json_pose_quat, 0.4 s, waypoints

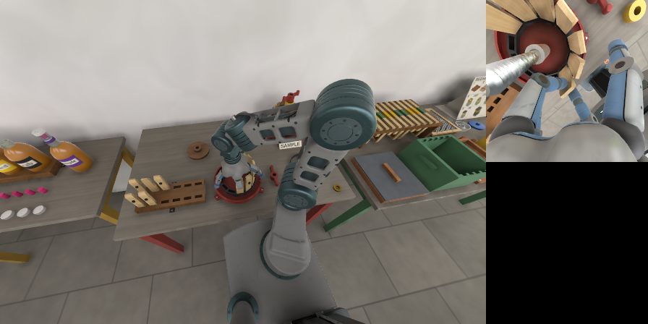R 347 93 162, -2 -12 -99, -100 3 1, 6, tips 0 -11 156, 99 0 155, 0 14 157, -97 0 156. Base. Head -12 54. Camera 12 148 761, 58 -12 -81, -21 -98 0
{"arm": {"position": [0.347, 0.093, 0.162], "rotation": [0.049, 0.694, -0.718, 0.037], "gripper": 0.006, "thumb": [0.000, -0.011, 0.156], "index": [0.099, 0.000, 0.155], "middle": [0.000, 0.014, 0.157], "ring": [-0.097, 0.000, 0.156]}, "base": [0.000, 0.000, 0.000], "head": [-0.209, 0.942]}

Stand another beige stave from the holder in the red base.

{"arm": {"position": [0.347, 0.093, 0.156], "rotation": [0.048, 0.694, -0.718, 0.037], "gripper": 0.000, "thumb": [0.000, -0.009, 0.155], "index": [0.098, 0.000, 0.156], "middle": [0.000, 0.007, 0.154]}, "base": [0.000, 0.000, 0.001]}
